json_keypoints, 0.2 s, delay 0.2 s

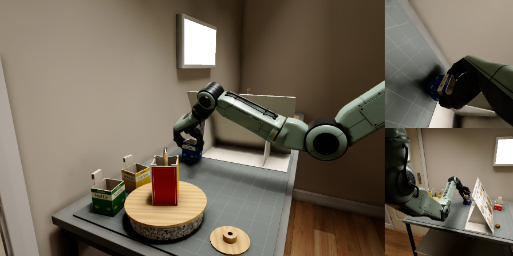R 792 200 70, 15 -44 -88, 95 33 0, 54, tips 20 17 149, 31 90 150, 8 89 150, -14 49 78. Base. Camera 123 780 375, 73 -64 -26, -66 -75 0
{"arm": {"points": [773.4, 252.6, 176.2, 757.0, 187.6, 70.0, 826.8, 211.7, 70.2], "thumb": [19.7, 16.6, 148.8], "index": [30.7, 90.1, 149.9], "middle": [8.4, 89.1, 149.9], "ring": [-13.7, 48.6, 78.0]}, "base": [0.0, 0.0, 0.000]}

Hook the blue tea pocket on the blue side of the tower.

{"arm": {"points": [753.9, 299.9, 186.0, 729.7, 240.6, 80.4, 787.6, 246.4, 80.0], "thumb": [20.0, 27.4, 147.9], "index": [29.8, 84.0, 149.8], "middle": [8.4, 82.9, 148.7], "ring": [-13.7, 48.4, 73.5]}}
